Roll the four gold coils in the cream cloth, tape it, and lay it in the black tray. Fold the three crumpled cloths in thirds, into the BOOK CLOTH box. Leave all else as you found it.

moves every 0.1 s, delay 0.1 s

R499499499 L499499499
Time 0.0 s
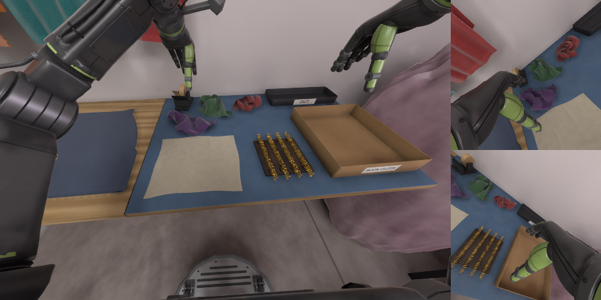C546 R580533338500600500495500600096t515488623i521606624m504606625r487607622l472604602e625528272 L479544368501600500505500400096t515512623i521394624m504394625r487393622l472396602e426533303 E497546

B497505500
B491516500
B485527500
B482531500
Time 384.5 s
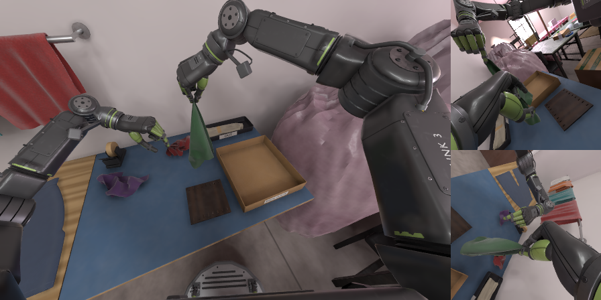C546 R483557359483591539408500460000t517541626i516553626m507545563r490543556l478541551e570525308 L449590339542590495409542496023t515479624i515427625m506456574r490460566l479461559e390577275 E497546

L496497496498498500500
L499498498
hold
hold
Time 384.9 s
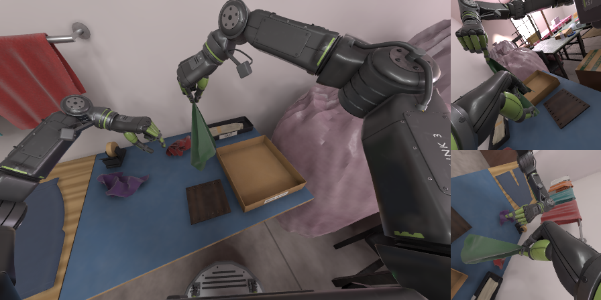C546 R483557359483591539408500460000t517541626i516553626m507545563r490543556l478541551e570525308 L447589338542590494409542493023t515479624i515427625m506456574r490460566l479461559e389576273 E497546

hold
hold
hold
hold
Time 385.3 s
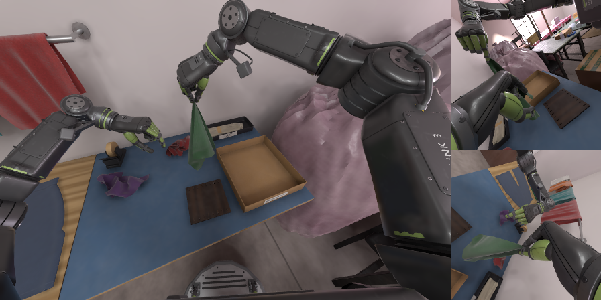C546 R483557359483591539408500460000t517541626i516553626m507545563r490543556l478541551e570525308 L447589338542590494409542493023t515479624i515427625m506456574r490460566l479461559e388576273 E497546

hold
hold
hold
hold
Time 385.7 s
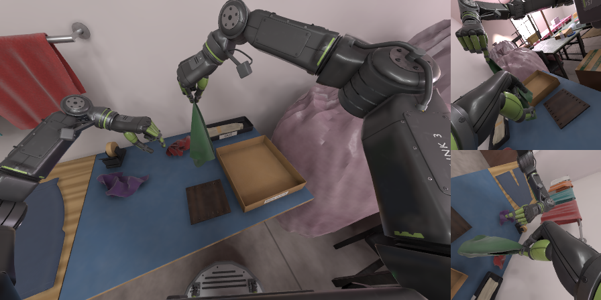C546 R483557359483591539408500460000t517541626i516553626m507545563r490543556l478541551e570525308 L447589338542590494409542493023t515479624i515427625m506456574r490460566l479461559e388576273 E497546

hold
hold
hold
hold
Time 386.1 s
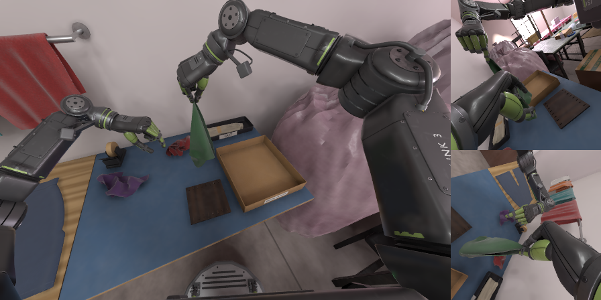C546 R483557359483591539408500460000t517541626i516553626m507545563r490543556l478541551e570525308 L447589338542590494409542493023t515479624i515427625m506456574r490460566l479461559e389576273 E497546

hold
hold
hold
hold
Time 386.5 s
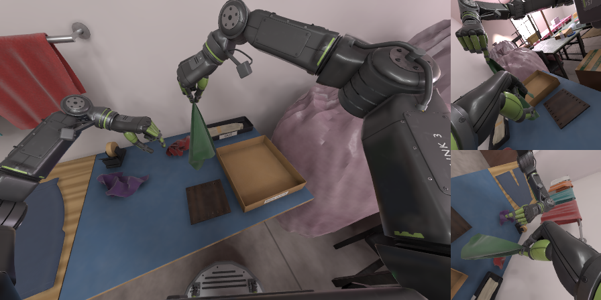C546 R483557359483591539408500460000t517541626i516553626m507545563r490543556l478541551e570525308 L447589338542590494409542493023t515479624i515427625m506456574r490460566l479461559e389576273 E497546

hold
hold
hold
hold
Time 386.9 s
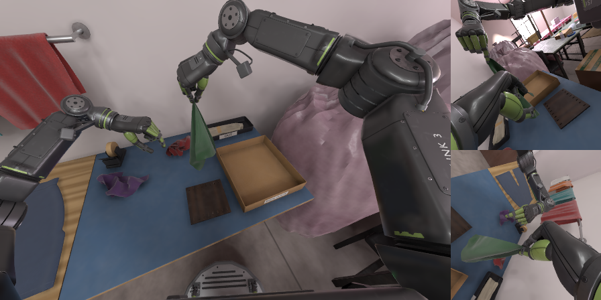C546 R483557359483591539408500460000t517541626i516553626m507545563r490543556l478541551e570525308 L447589338542590494409542493023t515479624i515427625m506456574r490460566l479461559e389576273 E497546

hold
hold
hold
hold
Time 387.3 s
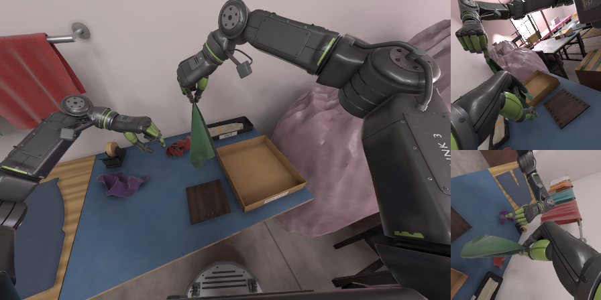C546 R483557359483591539408500460000t517541626i516553626m507545563r490543556l478541551e570525308 L447589338542590494409542493023t515479624i515427625m506456574r490460566l479461559e389576273 E497546

hold
hold
hold
hold
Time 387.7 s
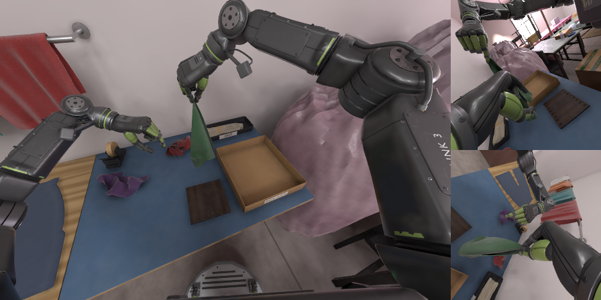C546 R483557359483591539408500460000t517541626i516553626m507545563r490543556l478541551e570525308 L447589338542590494409542493023t515479624i515427625m506456574r490460566l479461559e388576273 E497546

hold
hold
hold
hold
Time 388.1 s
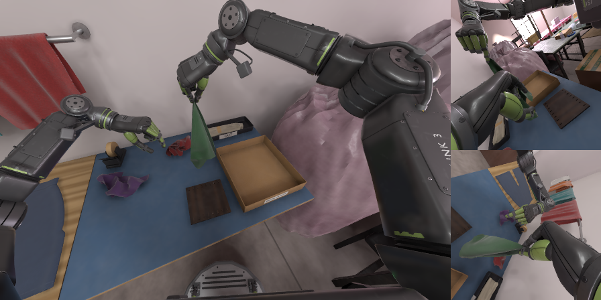C546 R483557359483591539408500460000t517541626i516553626m507545563r490543556l478541551e570525308 L447589338542590494409542493023t515479624i515427625m506456574r490460566l479461559e388576273 E497546

hold
hold
hold
hold
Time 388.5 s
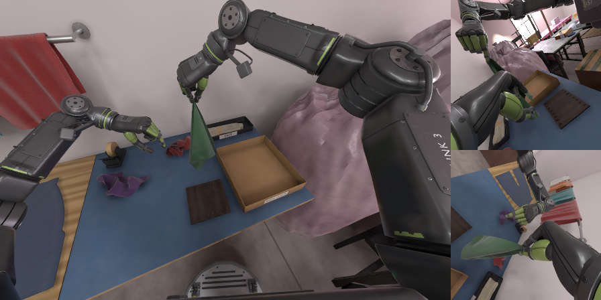C546 R483557359483591539408500460000t517541626i516553626m507545563r490543556l478541551e570525308 L447589338542590494409542493023t515479624i515427625m506456574r490460566l479461559e388576273 E497546

hold
hold
hold
hold
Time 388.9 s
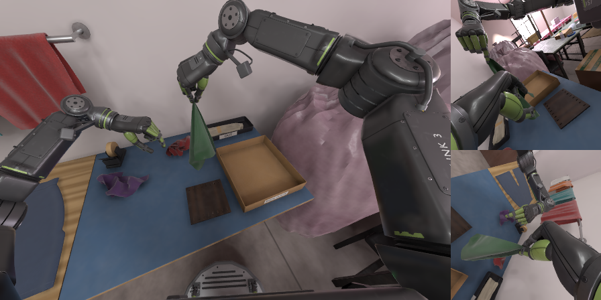C546 R483557359483591539408500460000t517541626i516553626m507545563r490543556l478541551e570525308 L447589338542590494409542493023t515479624i515427625m506456574r490460566l479461559e389576273 E497546

hold
hold
hold
hold
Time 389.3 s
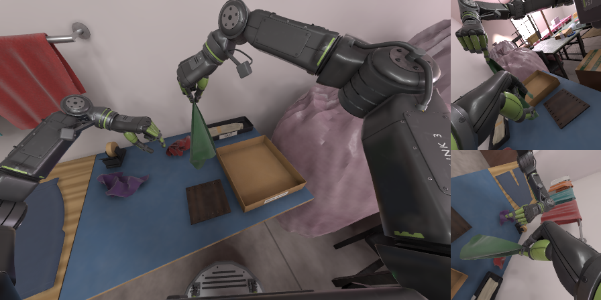C546 R483557359483591539408500460000t517541626i516553626m507545563r490543556l478541551e570525308 L447589338542590494409542493023t515479624i515427625m506456574r490460566l479461559e389576273 E497546

hold
hold
hold
hold
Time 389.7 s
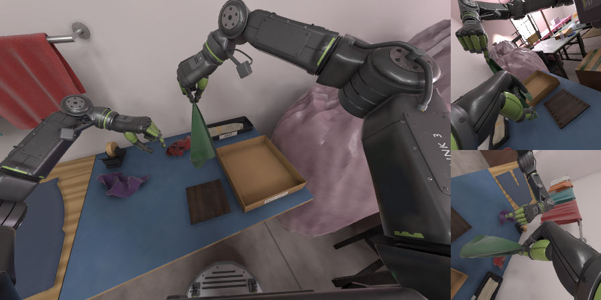C546 R483557359483591539408500460000t517541626i516553626m507545563r490543556l478541551e570525308 L447589338542590494409542493023t515479624i515427625m506456574r490460566l479461559e389576273 E497546

hold
hold
hold
hold
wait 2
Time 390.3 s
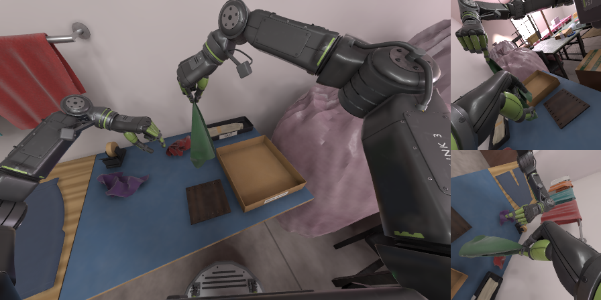C546 R483557359483591539408500460000t517541626i516553626m507545563r490543556l478541551e570525308 L447589338542590494409542493023t515479624i515427625m506456574r490460566l479461559e388576273 E497546

hold
hold
hold
hold
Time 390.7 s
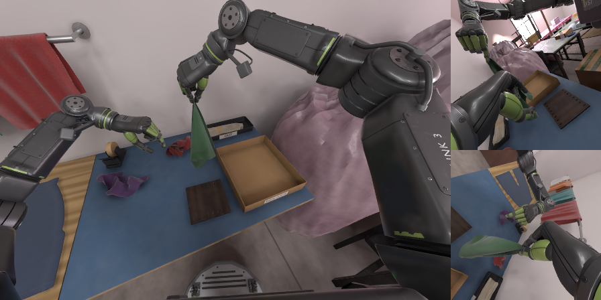C546 R483557359483591539408500460000t517541626i516553626m507545563r490543556l478541551e570525308 L447589338542590494409542493023t515479624i515427625m506456574r490460566l479461559e389576273 E497546

hold
hold
hold
hold
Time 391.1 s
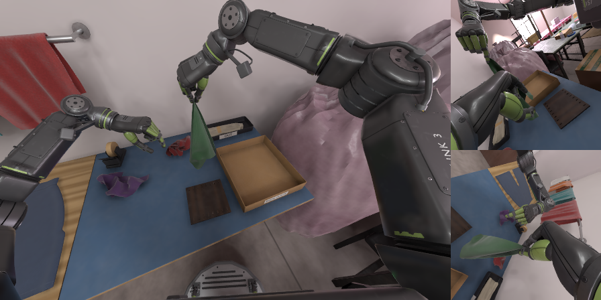C546 R483557359483591539408500460000t517541626i516553626m507545563r490543556l478541551e570525308 L447589338542590494409542493023t515479624i515427625m506456574r490460566l479461559e389576273 E497546

hold
hold
hold
hold
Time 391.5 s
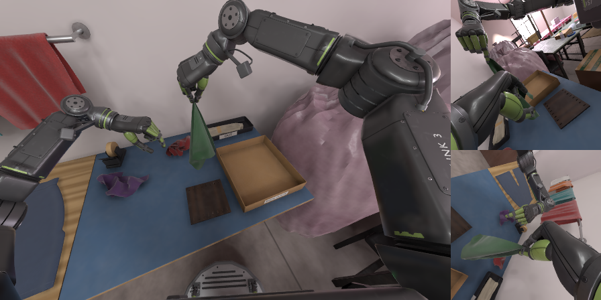C546 R483557359483591539408500460000t517541626i516553626m507545563r490543556l478541551e570525308 L447589338542590494409542493023t515479624i515427625m506456574r490460566l479461559e389576273 E497546

hold
L501499498500499500500t500496500i500504500
L501499498499498500500
L500500498497497500500t500496500i500504500e498497498
L499501498495496500500t500496500i500504500
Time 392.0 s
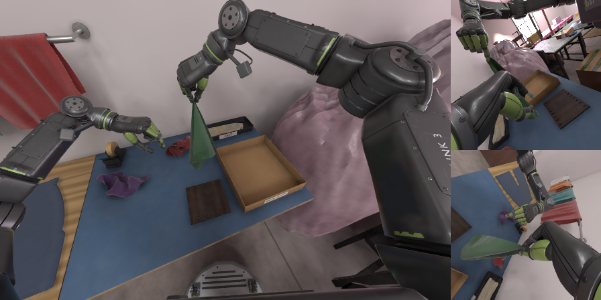C546 R483557359483591539408500460000t517541626i516553626m507545563r490543556l478541551e570525308 L447589337543590494410542491018t515476624i515430625m506456574r490460566l479461559e388576272 E497546

L498502497494494500500t500497499i500504499
L498504496493492500500t500498500i500503500
L498504496491490500500t500495499i501506499r500500499
L498504496489489500500t500500501i500501501r500499500
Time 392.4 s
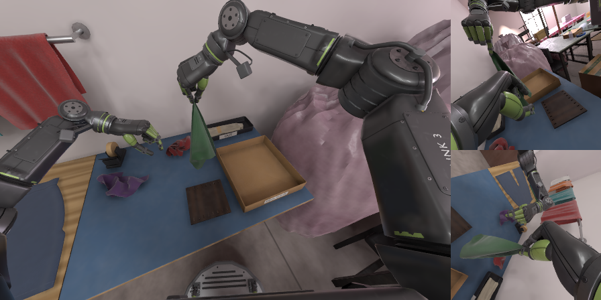C546 R483557359483591539408500460000t517541626i516553626m507545563r490543556l478541551e570525308 L446591336544589489411541478013t516472624i515433625m506456574r490460566l479461559e386575270 E497546

L497505496488488500500t500495499i500505499m500500499r500500499
L497506497488487499500t499502501i499498501m500500501r500500501
L497506497489487498500i499498500m500500501
L498506497489488498500
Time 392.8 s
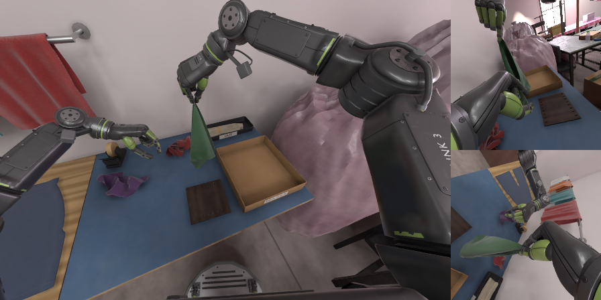C546 R483557359483591539408500460000t517541626i516553626m507545563r490543556l478541551e570525308 L444594335547586482418536455010t515470624i515435625m506457574r490460566l479461559e384575265 E497546

L498506497489488498500
L498506497489488498500
L498506498489488498500
L499506498490489498500
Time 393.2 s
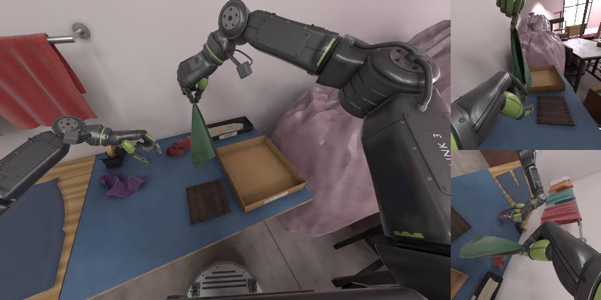C546 R483557359483591539408500460000t517541626i516553626m507545563r490543556l478541551e570525308 L443597334554581477429529436012t515472625i515434625m506456575r490460566l479461559e381575260 E497546

L500506498491489498500
L500506499491489497500
L500505499492489497500
L500505499492489496500
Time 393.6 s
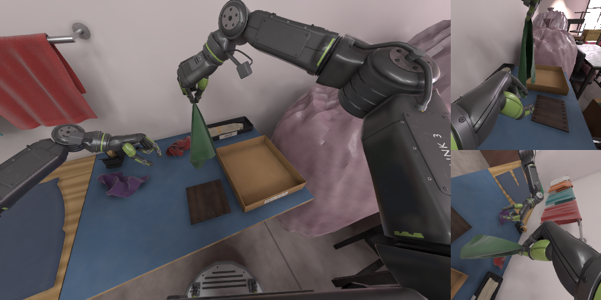C546 R483557359483591539408500460000t517541626i516553626m507545563r490543556l478541551e570525308 L443600334561575475442521421012t515472625i515434625m506456575r490460566l479461559e379574256 E497546

L501506499492489495500
L501506500493489495500e496496492
L502506500494488494500e496497491
L502505500494488493500
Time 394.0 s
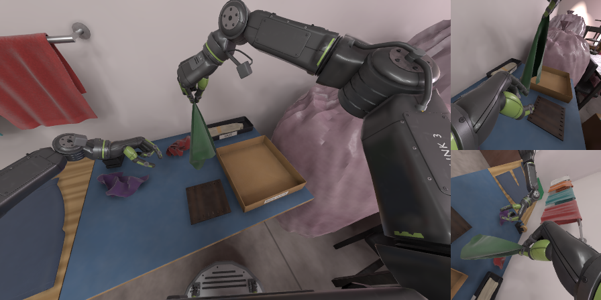C546 R483557359483591539408500460000t517541626i516553626m507545563r490543556l478541551e570525308 L443602335571567478457516411012t515472625i515434625m506456575r490460566l479461559e378573252 E497546

L503506501494487492500
L503505502495487491500
L503506501496487491500
L504506501497487490500
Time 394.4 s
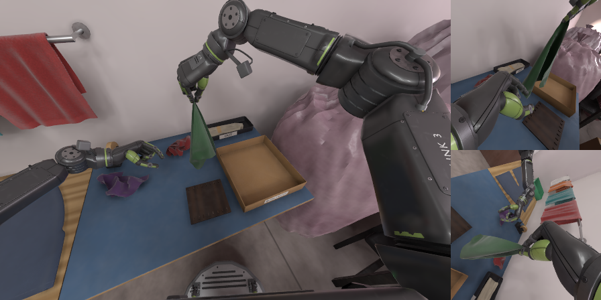C546 R483556359483591539408500460000t517541626i516553626m507545563r490543556l478541551e570525309 L444604336582556487477512403012t515472625i515434625m506456575r490460566l479461559e377573248 E497546

L505507502497486490500
L505506502497486489500
L505506503497486489500e504517490
L506507503497486489500e506522489
